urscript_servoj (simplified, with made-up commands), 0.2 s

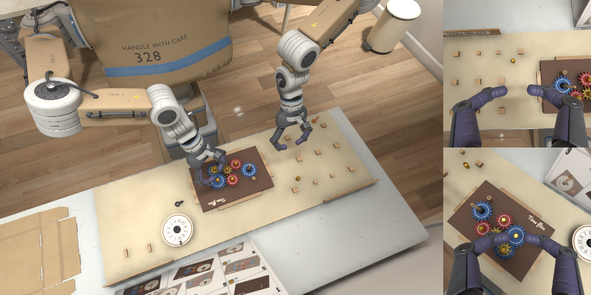R joints 101 0 -108 95 -56 -18 -122, 440 24 919, 40 28 -87, 58 -82 0, 21, tips 0 -19 130, 0 18 131. L joints 116 39 -121 123 -63 -17 -99, 439 269 946, 44 1 -90, 1 -100 0, 30, tips 0 24 130, 0 -23 131. Torso joints 498. Base. Camera 700 -41 1651, -42 13 -90, 34 94 -2
right: servoj([1.7597, 0.0004, -1.8813, 1.6630, -0.9824, -0.3098, -2.1211])
right: rq_move(213)
right: set_thumb([0.000, -0.019, 0.130])
right: set_index([0.000, 0.018, 0.131])
left: servoj([2.0246, 0.6757, -2.1090, 2.1384, -1.1073, -0.3051, -1.7354])
left: rq_move(194)
left: set_thumb([0.000, 0.024, 0.130])
left: set_index([0.000, -0.023, 0.131])
set_torso([0.498])
set_base([0.000, 0.000, 0.0000])

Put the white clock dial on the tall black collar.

right: servoj([1.7592, -0.0048, -1.8811, 1.6585, -0.9840, -0.3089, -2.1199])
right: set_index([0.000, 0.019, 0.131])
left: servoj([2.0244, 0.6800, -2.1099, 2.1390, -1.1057, -0.3060, -1.7392])
left: rq_move(193)
set_base([0.000, 0.005, 0.0002])
